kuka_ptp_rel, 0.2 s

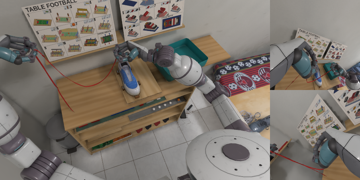R joints 98 25 -42 108 61 -46 94, 768 145 1206, -9 99 -14, 100 9 0, 0, tips 24 50 133, 29 64 135, 9 56 78. L joints 112 50 -9 75 96 -98 44, 739 439 1371, -4 -86 -50, -100 5 -2, 0, tips 25 -49 133, 29 -64 135, 9 -56 78. Torso joints 315. Base. Camera 176 271 1826, 51 -20 -84, -37 -93 0

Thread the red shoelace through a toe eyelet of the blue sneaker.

R: PTP_REL {A1 -0.01, A2 -0.12, A3 -0.07, A4 -0.36, A5 0.11, A6 0.16, A7 -0.29}
R: GRIP(0.4)
L: PTP_REL {A1 0.12, A2 -0.06, A3 -0.07, A4 -0.19, A5 -0.07, A6 -0.05, A7 -0.08}
